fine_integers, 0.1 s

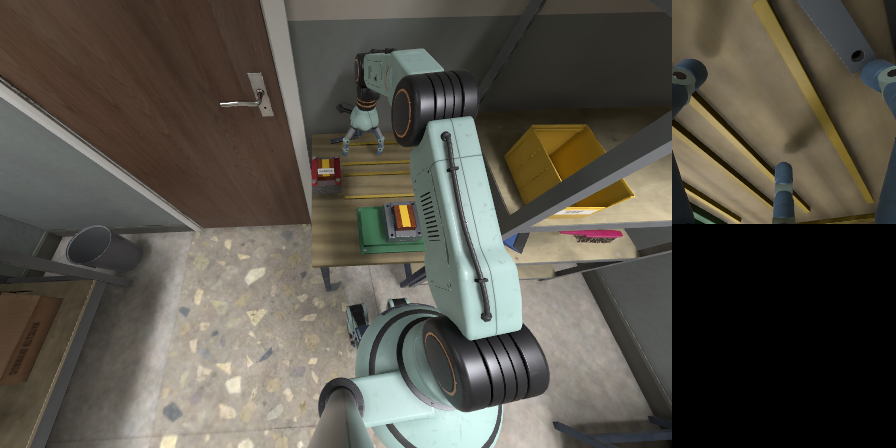R 621 30 873, -10 1 -100, 42 -91 -5, 123, tips 0 -70 147, 60 35 147, -60 35 147. Base. Camera 33 202 1492, 42 -6 -91, -13 -99 0
62059,2994,87267,-30357,-6705,1481,12325,0,-6967,14678,5992,3534,14697,-6042,3462,14703,0,0,0

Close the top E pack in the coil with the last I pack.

61779,5011,87278,-30348,-6713,1464,12336,0,-6986,14673,6085,3513,14718,-6020,3458,14722,1,-17,0
